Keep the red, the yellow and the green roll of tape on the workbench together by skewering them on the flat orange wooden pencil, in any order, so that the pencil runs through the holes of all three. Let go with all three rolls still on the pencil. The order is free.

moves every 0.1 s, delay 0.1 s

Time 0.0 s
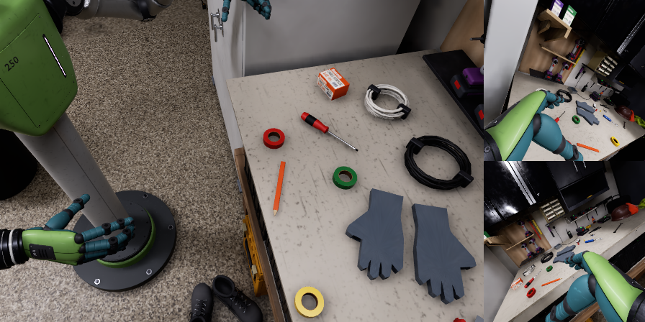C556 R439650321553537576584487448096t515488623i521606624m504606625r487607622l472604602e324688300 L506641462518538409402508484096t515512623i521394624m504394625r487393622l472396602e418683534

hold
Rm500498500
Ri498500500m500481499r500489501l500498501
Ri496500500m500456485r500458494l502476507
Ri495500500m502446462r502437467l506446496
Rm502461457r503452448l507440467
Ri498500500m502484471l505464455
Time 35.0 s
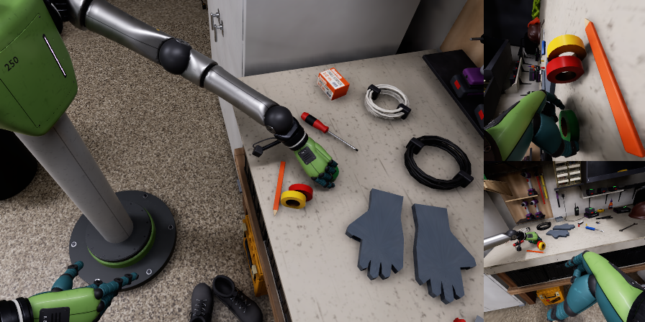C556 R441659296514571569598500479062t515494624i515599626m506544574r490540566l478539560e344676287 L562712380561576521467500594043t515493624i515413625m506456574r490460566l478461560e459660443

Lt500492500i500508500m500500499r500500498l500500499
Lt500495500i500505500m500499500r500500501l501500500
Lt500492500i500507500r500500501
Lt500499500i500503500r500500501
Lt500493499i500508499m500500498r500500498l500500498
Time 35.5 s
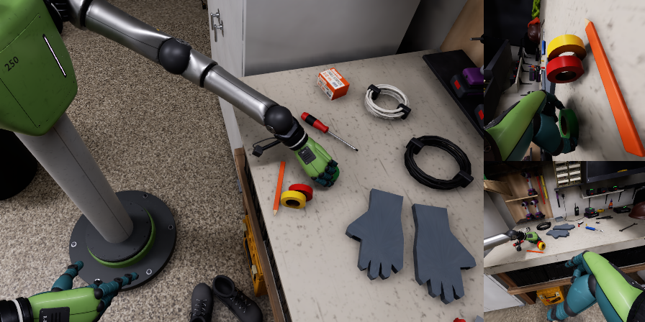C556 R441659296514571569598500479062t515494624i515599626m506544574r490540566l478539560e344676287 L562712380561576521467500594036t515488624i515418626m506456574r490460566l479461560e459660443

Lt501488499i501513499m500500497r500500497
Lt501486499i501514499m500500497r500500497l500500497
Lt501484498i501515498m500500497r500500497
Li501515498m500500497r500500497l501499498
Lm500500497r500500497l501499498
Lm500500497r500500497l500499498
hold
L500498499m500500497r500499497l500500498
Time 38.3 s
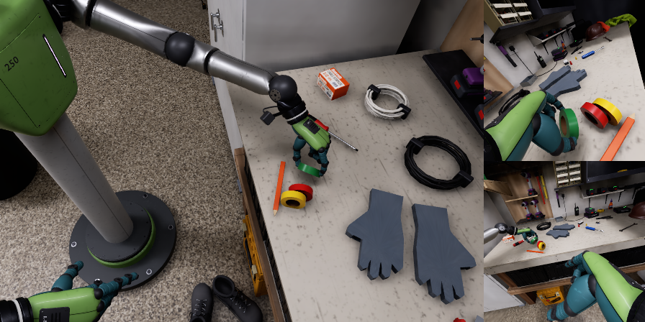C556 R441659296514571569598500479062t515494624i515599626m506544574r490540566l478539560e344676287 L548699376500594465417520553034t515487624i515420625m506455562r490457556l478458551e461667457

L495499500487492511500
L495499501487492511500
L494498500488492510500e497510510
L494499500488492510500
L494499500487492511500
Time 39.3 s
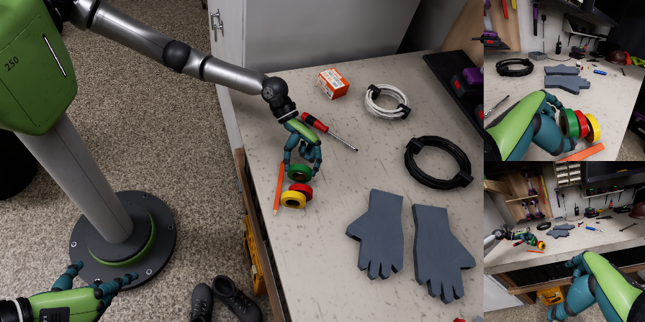C556 R441659296514571569598500479062t515494624i515599626m506544574r490540566l478539560e344676287 L542699374485567427403502522034t514487624i515420625m506455562r490457556l478458551e456678463

L499505497497498502500
hold
L500499500
hold
L500501500
L501505498502499500500
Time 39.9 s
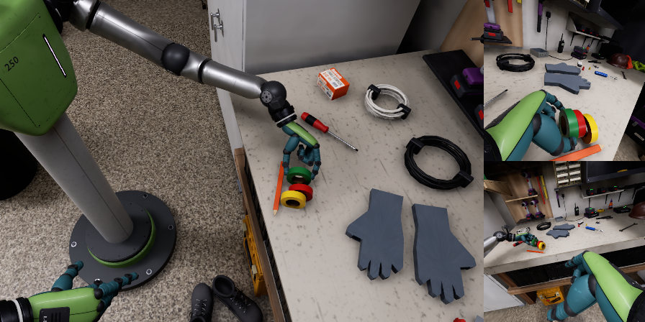C556 R441659296514571569598500479062t515494624i515599626m506544574r490540566l478539560e344676287 L541700373485564425402500520034t514487624i515420625m506455562r490457556l478458551e455680462

L501510495
L500511494502499499500
L500511496
L500509497501499500500
L500507498
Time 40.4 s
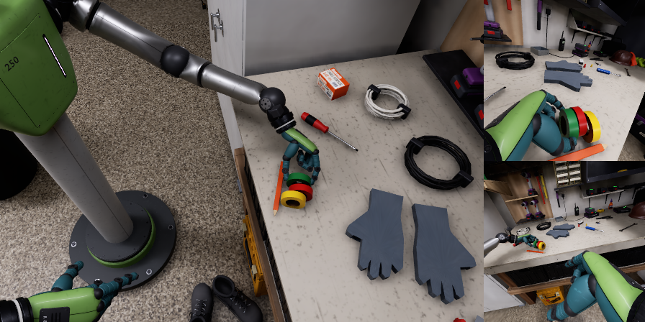C556 R441659296514571569598500479062t515494624i515599626m506544574r490540566l478539560e344676287 L542706371487566427402500518034t514487624i515420625m506455562r490457556l478458551e454680459

L500505499
hold
hold
hold
Lt498486499i501513499
Lt498494501i501503501m500501502r500500501
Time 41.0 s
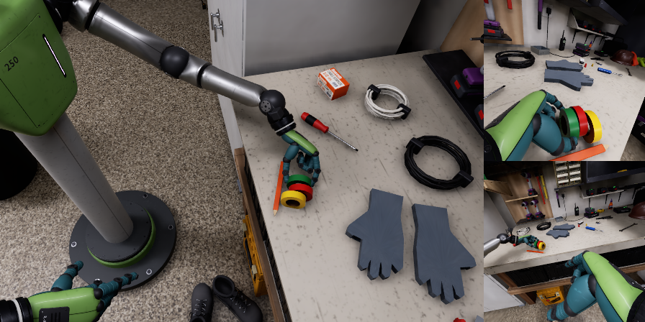C556 R441659296514571569598500479062t515494624i515599626m506544574r490540566l478539560e344676287 L542706370487566426402500518035t516487624i515420625m506455562r490457556l478458551e454680459

Lt498506502i500489502m500501505r500501502l500500501
Lt499520500i500481500m500502508r500502506l501501504
L499502499t500524498i500479497m500501508r500502508l501503504
Lt500517497i500486497m500500506r500501504l500501503
Lt500508498m500499504r500500502
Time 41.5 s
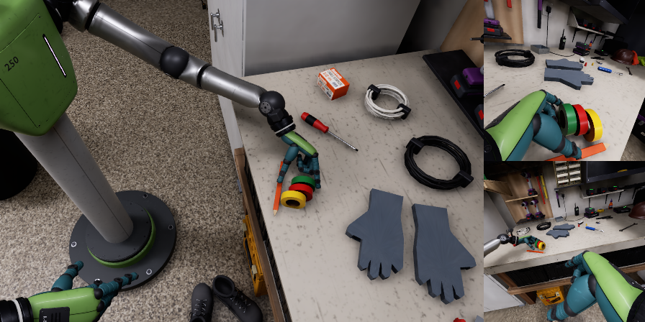C556 R441659296514571569598500479062t515494624i515599626m506544574r490540566l478539560e344676287 L542707370487567427402500518065t515507624i515398625m506457571r490459563l479460555e454680459

Lr500500502l500500502
Lr500501503
L501494503t500494501i500505501l501501503
L501485507501500500500t500489501i500511501
L501479510503500499500t500487501i500512501
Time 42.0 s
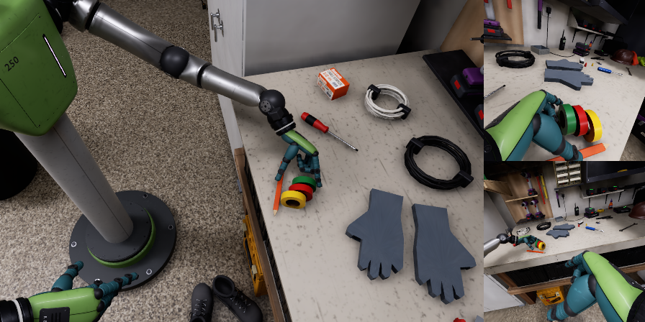C556 R441659296514571569598500479062t515494624i515599626m506544574r490540566l478539560e344676287 L542705371487567427402500518065t515508624i515401626m506456574r490460566l479461558e454680459

L499479511507500498500t500489498i500508498l500500501
L496485510512500498500t500489492i500509489
L493496507516501498500t501487484i501511483
L492503505517501497500t501491485i501510485
L491505504518501496500t501491490i501509492
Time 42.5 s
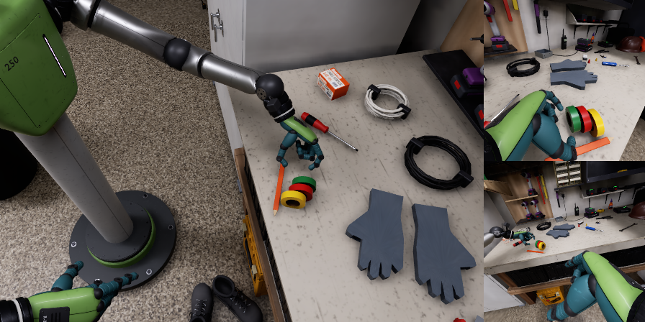C556 R441659296514571569598500479062t515494624i515599626m506544574r490540566l478539560e344676287 L540699376489581442402500518033t516486613i516421612m506456574r490460566l479461560e457677464

L490505504519501497500t500493497i500502499
L490505504519500497500t500495499i500503499m500500499r500500499l500500499
L491506503519500496500t500499500i500502500m500501500r500499500l501500500e505490497
L491507503519501497500t501498500i501505500r500499500
L491505504518501497500t500498500r500500501
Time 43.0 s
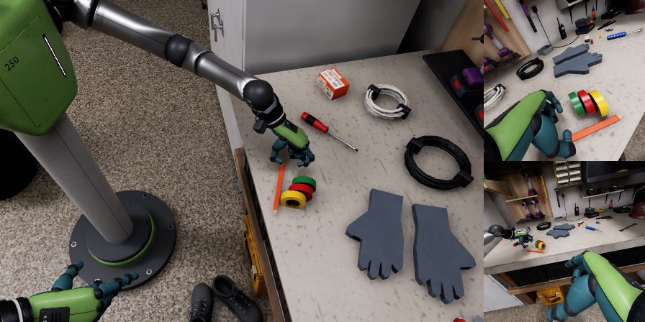C556 R441659296514571569598500480062t515494624i515599626m506544574r490540566l478539560e344676287 L535703380496597477402500519021t517479607i517428608m506457574r490459566l479461559e459671463

L491505503516501497500t500498500
L493504502513500498500t500499499i500502499m500499500r500501500
L495504501510500499500t500496498i500505498m500499498r500500498l500500498
L497503501506500499500t500501500i500501500m500499500r500500499l499500500
Lt500500501i499498501m500500501
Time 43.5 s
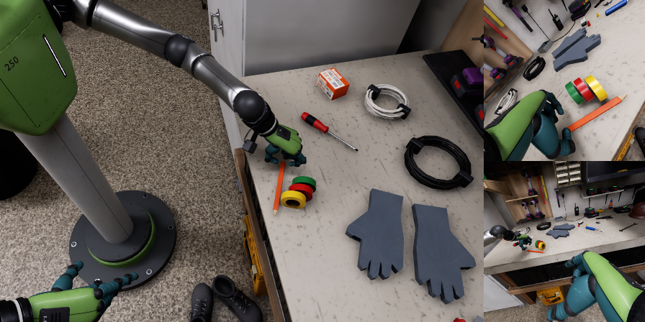C556 R441659296514571569598500479062t515494624i515599626m506544574r490540566l478539560e344676287 L531705383500600499402500520015t517475605i517433607m506456573r490460565l479461559e460669459

L500500500501500500500r500500501l500500501
Li500498500
L500499500
L499504500500501500500
L499513500
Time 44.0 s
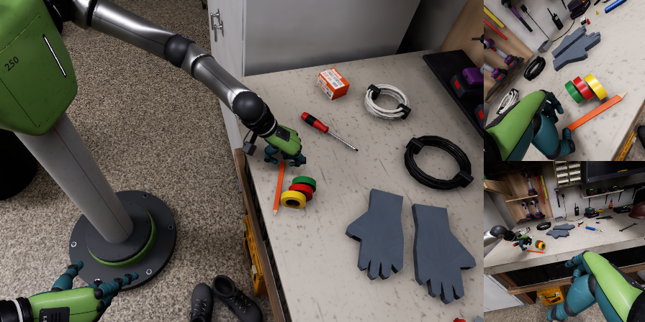C556 R441659296514571569598500479062t515494624i515599626m506544574r490540566l478539560e344676287 L531706383500600500402500521017t517476607i517430608m506456575r490460566l479461560e460670459

L500518501500501500500
L500518501
L500515500500501500500
L500513500
L500511500
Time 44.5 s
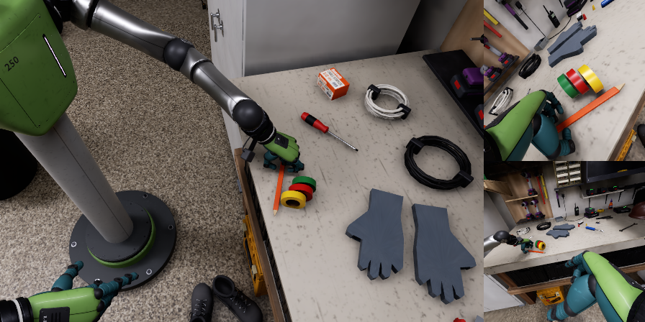C556 R441659296514571569598500479062t515494624i515599626m506544574r490540566l478539560e344676287 L531714383500600500402500522017t517476607i517430608m506456575r490460566l479461560e458673459

L499510500
L499507499
L500503500
hold
hold
L500502500
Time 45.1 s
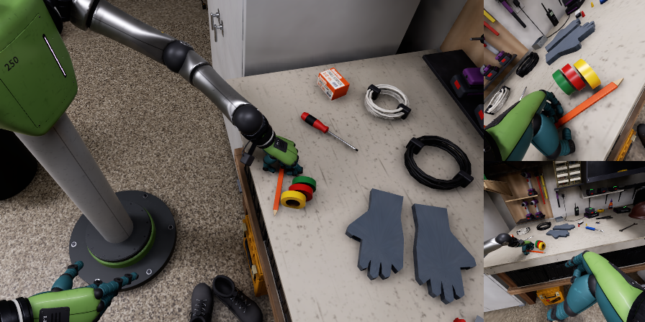C556 R440659296514571569598500479062t515494624i515599626m506544574r490540566l478539560e344676287 L531717383500600500402500522017t517476606i517430607m506456575r490460566l479461560e458674459

L500504500
Li500500501
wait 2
Lt501500500
Lt501497500i500502501
Lt501495500i500505501
hold
Li500505500
Lt500498500i501505500
hold
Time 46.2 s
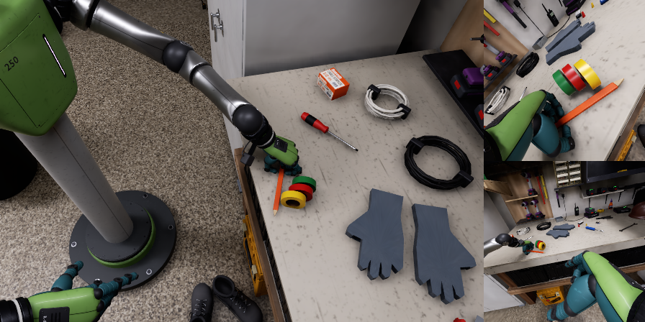C556 R441659296514571569598500479062t515494624i515599626m506544574r490540566l478539560e344676287 L531717383500600500402500522010t518471606i518435607m506456574r490460566l479461560e457674459

Lt500497500i500504500
Li500504501
Lt500497501i500504501
Lt500497501
Lt500499499i500501499m500500499
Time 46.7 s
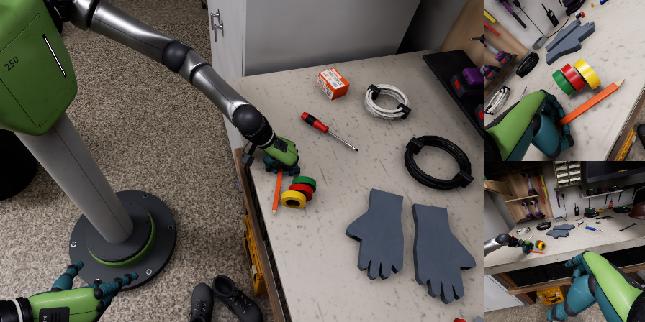C556 R441659296514571569598500479062t515494624i515599626m506544574r490540566l478539560e344676287 L531717383500600500402500522004t517468607i518442608m506456574r490460566l479461560e457674459

Lt501496498i501503498m500500497r500500498l500499498
Lt501494496i501506496r500500497l501500497
Lm500500497r500500497l501500497
Lt500493497i501507497m500500497r500500497l501499497
Lm500500497r500500497l501500498
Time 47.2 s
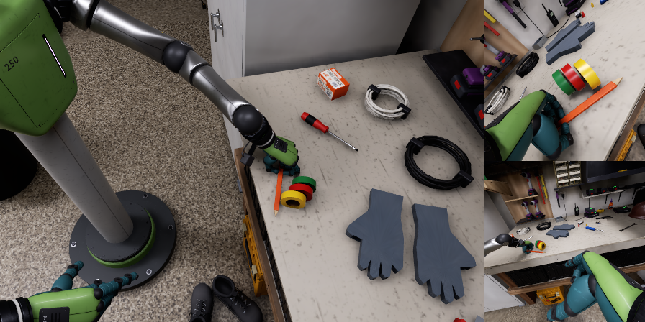C556 R441659296514571569598500479062t515494624i515599626m506544574r490540566l478539560e344676287 L531718383500600500402500522003t518467606i518441607m506456571r490460563l479461556e457674459

Lm500500497r500500497l500500498
Lm500500497r500500497l500500498
hold
L500502501m500500497r500499497l500499498
L497499505
L495495510
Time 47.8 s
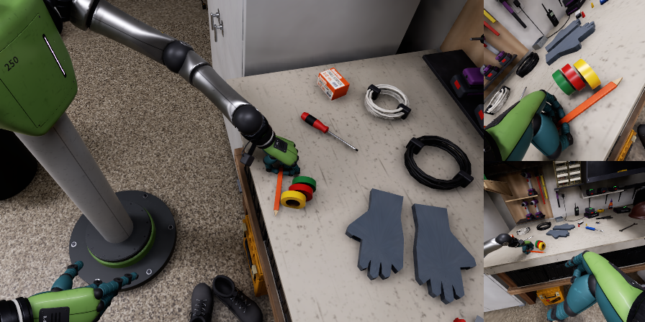C556 R441659296514571569598500479062t515494624i515599626m506544574r490540566l478539560e344676287 L531717383500600500402500522003t518466606i518441607m506456565r491460558l479460552e457675460

L498492514500501500500i501508497m500499498r499499499l500499499
L502492518499502500500
L508493526499503501500
L512493532499504501500r500498499e503495528
L514493534499504500500
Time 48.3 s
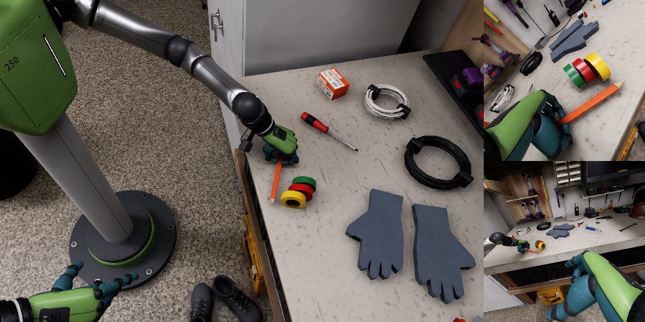C556 R441659296514571569598500479062t515494624i515599626m506544574r490540566l478539560e344676287 L532714394500600499403500525003t517466606i518442608m506455563r490458556l478458551e458675472

L514493534498504500500
L516494532498505501500
L520493529498505501500
L526494520499505501500
L530497509499505500500
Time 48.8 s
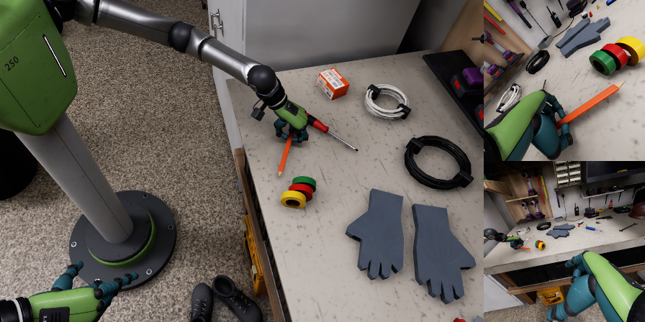C556 R441659296514571569598500479062t515494624i515599626m506544574r490540566l478539560e344676287 L542710411498600496406500534003t517466606i518442608m506455563r490457556l478458551e460671480

L532498498498504500500
L531499493498503500500
L526499491499503500500
L519500493500503500500
L510500496
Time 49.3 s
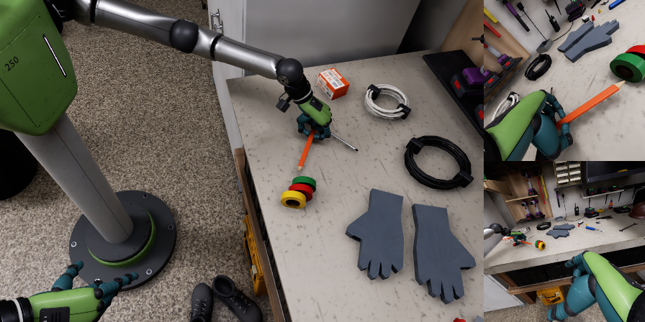C556 R441659296514571569598500479062t515494624i515599626m506544574r490540566l478539560e344676287 L557710409497600494408500540003t517466606i518442608m506455563r490457556l478458551e463663467

hold
hold
hold
L502504495500498499500
L503506490501497499500
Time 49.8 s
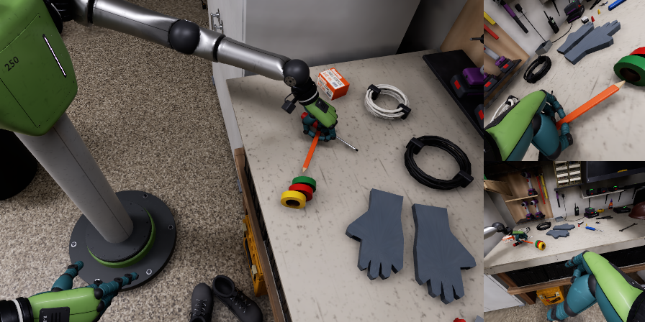C556 R441659296514571569598500479062t515494624i515599626m506544574r490540566l478539560e344676287 L559710408497600494409500541003t517466606i518442608m506455563r490457556l478458551e464659461

L500504487501498500500
L497501488
L495500488
L495501488
L495500488
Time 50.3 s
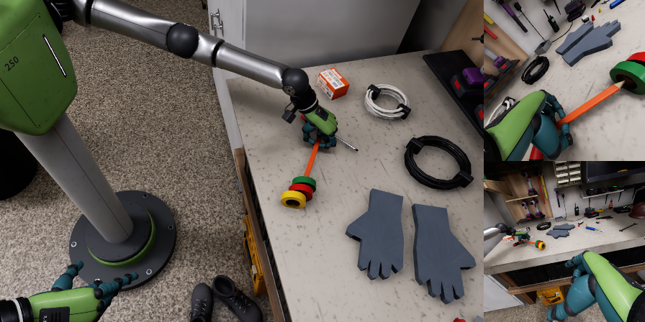C556 R441659296514571569598500479062t515494624i515599626m506544574r490540566l478539560e344676287 L558711402498600495408500539003t517466606i518442608m506455563r490457556l478458551e463658456

L495500488
L495500487
L495500486
L495500487
L495500488t501494497i502508495
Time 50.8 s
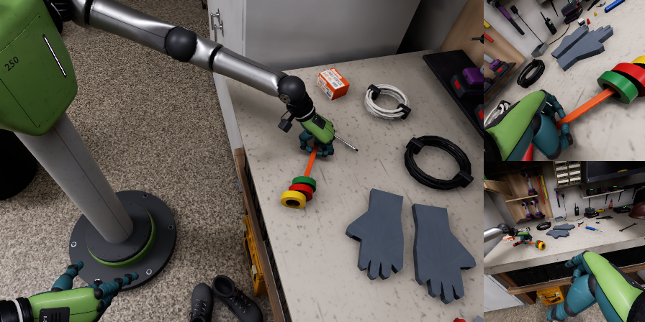C556 R441659296514571569598500479062t515494624i515599626m506544574r490540566l478539560e344676287 L556712395498600495408500539003t517466606i518442608m506455563r490457556l478458551e463659453

L494500488
L492500490
L491500492
L491500494
L492500491
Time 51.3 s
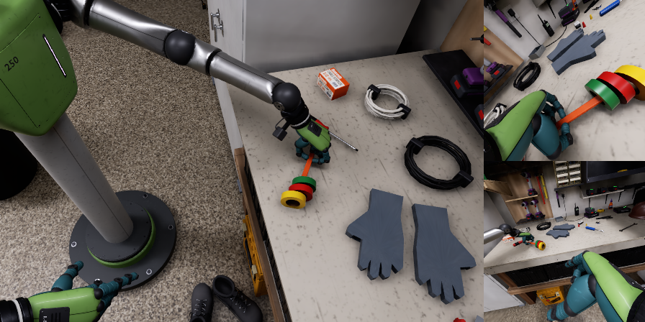C556 R441659296514571569598500479062t515494624i515599626m506544574r490540566l478539560e344676287 L551711389498600495408500539003t518467606i519442608m506455563r490457556l478458551e462662453

L494500488
R500500500 L496500485
L497500485
L496500483
L494500483
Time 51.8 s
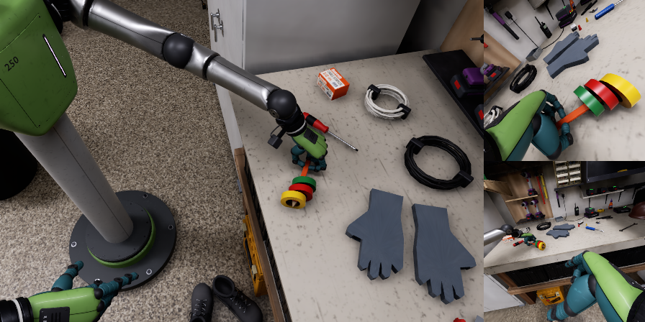C556 R441659296514571569598500479062t515494624i515599626m506544574r490540566l478539560e344676287 L549711382498600495408500539003t518467606i519442608m506455563r490457556l478458551e460660447

L491500486
L489500492e501505507
L488500498
L487500502
L487500503500501500500
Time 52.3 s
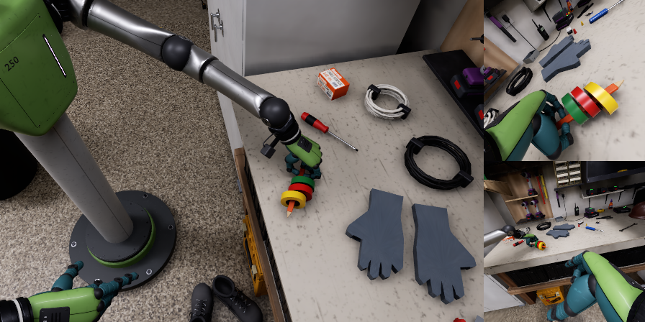C556 R441659296514571569598500479062t515494624i515599626m506544574r490540566l478539560e344676287 L543711377498600495408500539003t518467606i519442608m506455563r490457556l478458551e460663450

L487501504
L487500504
L488501503
L495503501500499500500
L502506499500497501500
